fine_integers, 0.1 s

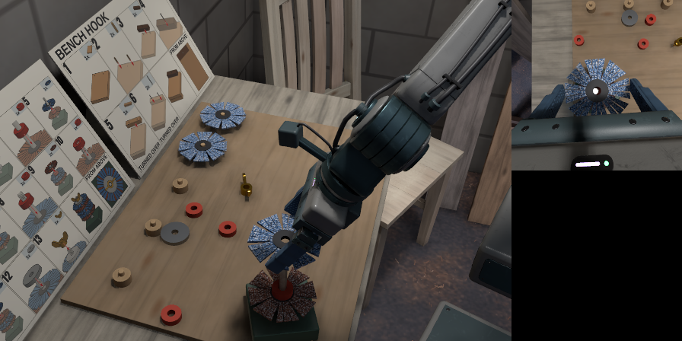R 386 487 197, 47 16 -87, 33 -94 1, 99. Base. Camera 118 955 767, 43 -63 -65, -82 -57 1
38594,48704,19738,-29211,-5080,-7811,9892,0,0,0

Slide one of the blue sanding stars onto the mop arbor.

38417,49091,19532,-29186,-5066,-7808,8907,-4,3,0
